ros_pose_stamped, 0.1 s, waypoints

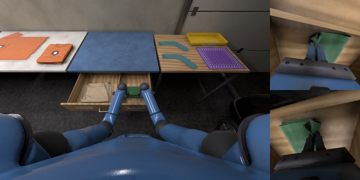R 544 -73 661, 20 0 -98, -98 0 -20, 12. L 543 100 660, 20 0 -98, 98 4 20, 10. Base. Head 0 57. Camera 100 0 1461, 54 0 -84, 0 -100 0
right_pose: {position: {x: 0.5439, y: -0.0733, z: 0.6606}, orientation: {x: -0.703, y: 0.704, z: -0.071, w: 0.071}}
right_gripper: {position: 0.0125}
left_pose: {position: {x: 0.5432, y: 0.1004, z: 0.6603}, orientation: {x: 0.691, y: 0.716, z: 0.069, w: 0.072}}
left_gripper: {position: 0.0103}
base: {forward: 0.0000, left: 0.0000, turn_left: 0.000}
head: {pan: 0.001, tilt: 0.999}

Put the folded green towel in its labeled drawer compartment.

right_pose: {position: {x: 0.5448, y: -0.0734, z: 0.6608}, orientation: {x: -0.704, y: 0.704, z: -0.066, w: 0.065}}
right_gripper: {position: 0.0345}
left_pose: {position: {x: 0.5437, y: 0.1006, z: 0.6607}, orientation: {x: 0.690, y: 0.718, z: 0.065, w: 0.067}}
left_gripper: {position: 0.0343}
base: {forward: 0.0001, left: -0.0001, turn_left: 0.000}
head: {pan: 0.003, tilt: 0.999}
